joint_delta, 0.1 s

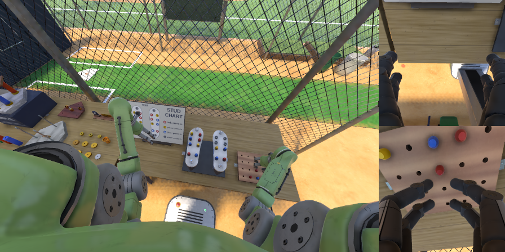R joints 32 0 11 85 149 108 33, 434 -400 88, 14 -1 -99, 16 99 1, 24, tips 18 -20 146, 18 20 146, -18 20 146, -18 -20 147. L joints 26 -31 78 69 68 -157 132, 397 350 286, 0 0 -100, 0 -100 0, 126, tips 18 74 147, 18 -74 147, -18 -74 147, -18 74 147. Torso joints 822. Base. Camera 103 12 917, 56 10 -82, 18 -98 0

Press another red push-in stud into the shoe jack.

R502509480477523446522499i500500500m500500500r500500500 B500500500
